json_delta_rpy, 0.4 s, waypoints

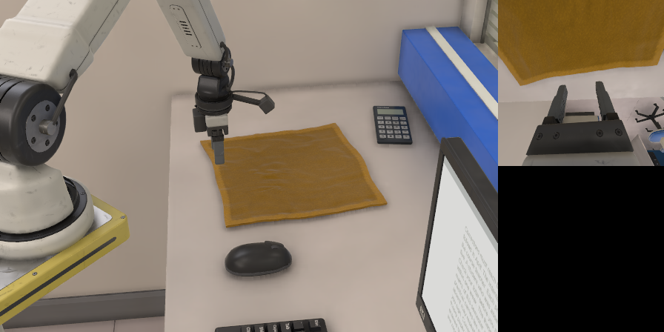R 578 152 73, 0 0 -100, -65 -76 0, 44. Camera -187 -602 758, 62 55 -56, 65 -76 -3

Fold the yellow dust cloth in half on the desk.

{"arm": {"position": {"x": 61.4, "y": 91.1, "z": -12.7}, "rotation": {"roll": 0.1, "pitch": -0.1, "yaw": 1.1}, "grip": 0.53}}
